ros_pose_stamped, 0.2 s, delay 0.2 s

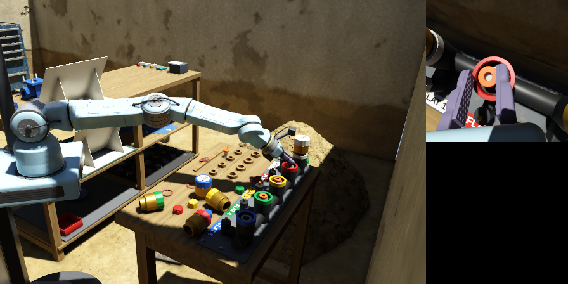R 907 -211 113, 77 -18 -61, -23 -97 0, 28. Base. Camera 341 -1201 674, 25 88 -41, 97 -26 3
pose: {position: {x: 0.9067, y: -0.2110, z: 0.1134}, orientation: {x: 0.892, y: -0.103, z: 0.438, w: 0.053}}
gripper: {position: 0.0283}
base: {forward: 0.0000, left: 0.0000, turn_left: 0.000}

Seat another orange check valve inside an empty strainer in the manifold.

pose: {position: {x: 0.9079, y: -0.2058, z: 0.1278}, orientation: {x: 0.892, y: -0.102, z: 0.437, w: 0.052}}
base: {forward: 0.0002, left: 0.0000, turn_left: 0.000}
